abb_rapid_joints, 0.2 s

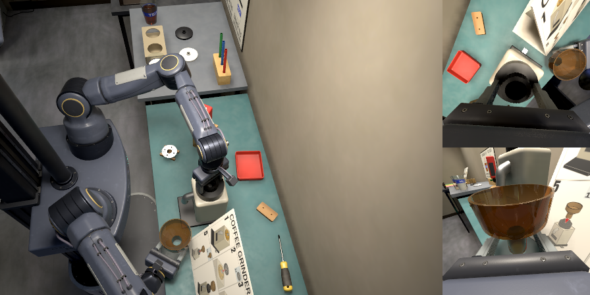R joints 59 68 -9 113 72 67 -18, 314 -239 39, 59 76 -26, 79 -61 0, 72. L joints -8 76 66 75 -74 91 -164, 453 -122 240, 0 0 -100, -88 -48 0, 72. Torso joints 575. Base. Camera 338 -600 1281, 15 50 -85, 98 -20 5
T_ROB_R: MoveAbsJ [59.4,67.8,-8.6,113.0,72.3,67.2,-17.7], vmax, fine, tool0;
T_ROB_R: g_MoveTo 72.0;
T_ROB_L: MoveAbsJ [-8.2,76.1,66.1,75.1,-73.8,90.8,-163.7], vmax, fine, tool0;
T_ROB_L: g_MoveTo 72.0;
Set_torso [575.2];
Set_base [0.0,0.0,0.0];

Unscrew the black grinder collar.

T_ROB_L: MoveAbsJ [-8.2,76.0,66.1,75.2,-73.7,90.9,-163.7], vmax, fine, tool0;
T_ROB_L: g_MoveTo 32.0;
Set_base [-0.1,0.1,0.0];
